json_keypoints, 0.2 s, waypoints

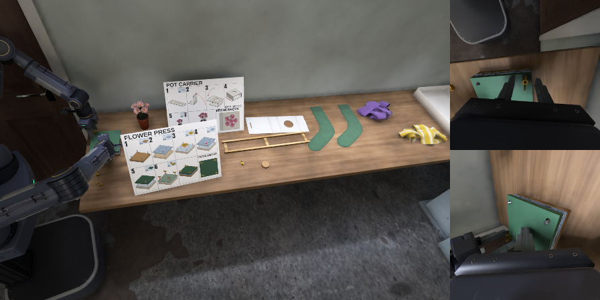R 490 214 57, -1 75 -66, 1 -66 -75, 0. L 439 304 63, 0 0 -100, 38 92 0, 43. Base. Camera 615 -766 1172, 30 53 -79, 92 -38 9
{"right": {"points": [491.7, 123.9, 136.2, 490.1, 220.9, 64.8, 490.3, 207.7, 49.7]}, "left": {"points": [439.1, 303.5, 182.6, 450.8, 332.5, 62.6, 426.8, 274.5, 62.6]}, "base": [0.0, 0.0, 0.000]}

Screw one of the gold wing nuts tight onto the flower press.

{"right": {"points": [491.1, 124.2, 134.3, 489.4, 220.9, 62.5, 489.6, 207.7, 47.5]}, "left": {"points": [440.1, 303.5, 181.6, 448.2, 333.6, 61.6, 431.2, 273.2, 61.7]}, "base": [0.1, -0.1, 0.000]}
